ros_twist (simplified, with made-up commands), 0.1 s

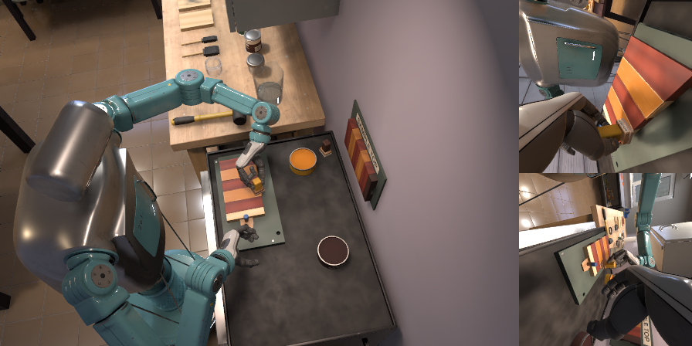R 438 -179 1097, 64 1 -77, 0 100 0, 52, tips 15 13 124, 21 80 125, 4 81 125. L 479 58 1037, 20 -61 -76, 95 31 0, 10, tips 15 -29 124, 15 -62 125, 7 -45 63. Base. Camera 465 -576 2126, 2 52 -85, 98 -16 -7

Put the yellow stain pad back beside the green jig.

right_twist: {linear: {x: 0.000, y: 0.000, z: 0.000}, angular: {x: 0.00, y: 0.00, z: 0.00}}
right_gripper: {position: 0.052}
right_thumb: {thumb_x: 0.000, thumb_y: 0.000, thumb_z: 0.000}
right_index: {index_x: 0.000, index_y: 0.000, index_z: 0.000}
right_middle: {middle_x: 0.000, middle_y: 0.000, middle_z: 0.000}
left_twist: {linear: {x: 0.007, y: -0.001, z: 0.052}, angular: {x: 0.00, y: 0.00, z: 0.00}}
left_gripper: {position: 0.000}
left_thumb: {thumb_x: 0.000, thumb_y: 0.000, thumb_z: 0.000}
left_index: {index_x: 0.000, index_y: 0.000, index_z: 0.000}
left_middle: {middle_x: 0.000, middle_y: 0.000, middle_z: 0.000}
cmd_vel: {linear: {x: 0.000, y: 0.000}, angular: {z: 0.00}}
